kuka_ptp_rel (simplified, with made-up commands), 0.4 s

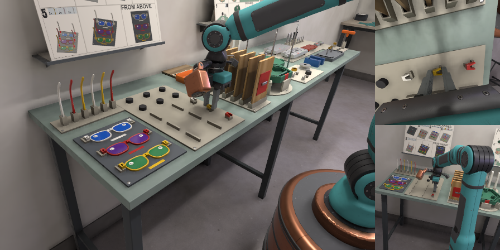R joints 15 0 118 0 62 -66, 598 -142 791, 0 0 -100, -78 62 0, 23. Camera 669 658 1173, 0 -86 -51, -100 -4 6

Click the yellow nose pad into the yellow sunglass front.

PTP_REL {A1 -0.81, A2 -0.35, A3 -1.21, A4 0.00, A5 1.55, A6 0.81}
GRIP(9.5)
